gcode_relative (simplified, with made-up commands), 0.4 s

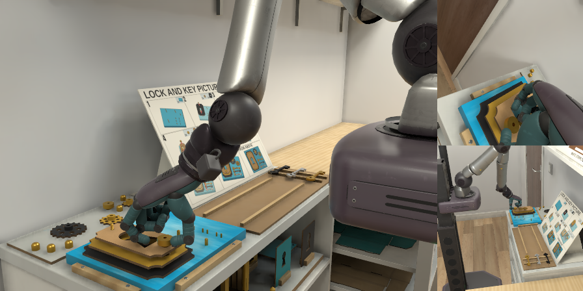R 415 123 49, 6 -8 -100, 88 48 1, 19, tips 18 23 107, 17 70 108, 6 43 74, -10 40 66, -22 39 59. Base. Camera 7 582 346, 53 -82 -22, -84 -55 0

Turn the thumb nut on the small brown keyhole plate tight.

G91 G1 X-1.4 Y1.2 Z-0.5 A0.8 B1.4 C48.8 S16.8
M100 (thumb) 0.1 1.4 0.6
